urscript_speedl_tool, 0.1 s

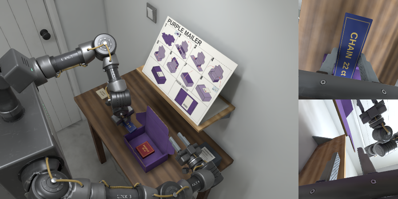R 122 993 657, -55 -14 82, -81 -12 -57, 40. L -128 1088 827, 3 95 32, 76 -23 61, 44. Base. Camera 1212, 0 74 67, 100 0 0

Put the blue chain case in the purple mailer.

speedl(in_tool([0.000, 0.000, 0.000, 0.00, 0.00, 0.00]), a=5) # right
rq_move(162) # right
speedl(in_tool([-0.266, -0.005, 0.012, 0.39, -0.42, 0.21]), a=5) # left
rq_move(164) # left
set_base([0.000, 0.000, 0.00])
